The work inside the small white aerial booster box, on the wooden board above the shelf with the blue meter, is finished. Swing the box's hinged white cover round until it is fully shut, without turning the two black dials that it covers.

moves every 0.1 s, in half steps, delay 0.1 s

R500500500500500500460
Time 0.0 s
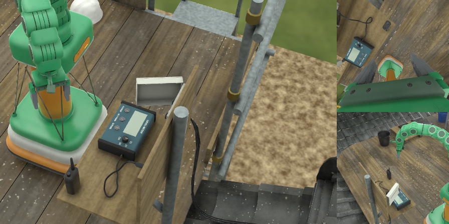C551 R418822518497600491410493457094e393744585

R511502509497496497460
R529506525494492495460
R547510543492488491460
R564518558490482487460
R570522566489480485460
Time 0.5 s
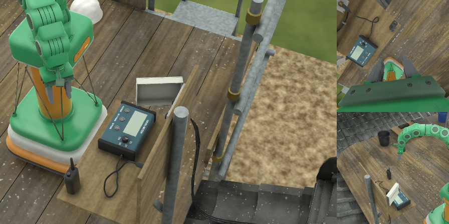C551 R426824525503599485413495451043e390743590

R572520570489482485464e485496545
R571522571490484487500
R571522571492484488500
R572522570492484488500
R573524568492486488500e517498536
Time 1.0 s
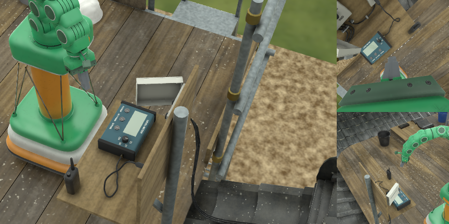C551 R445830544516596477422498438000e387743602

R572526570493486489500
R572524567493486489500
R575524567493488489500
R574524564493490489500
R576528562494488492500e559496532
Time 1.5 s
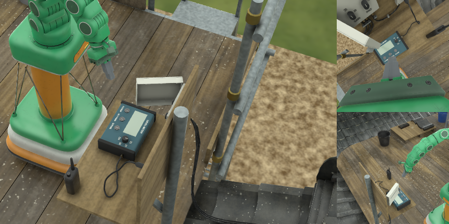C551 R466837562528592472429500429000e395742611

R580528558494488492500
R582530552497490492500
R586532545497492492500
R583528529495492493500
R573526513497494495500
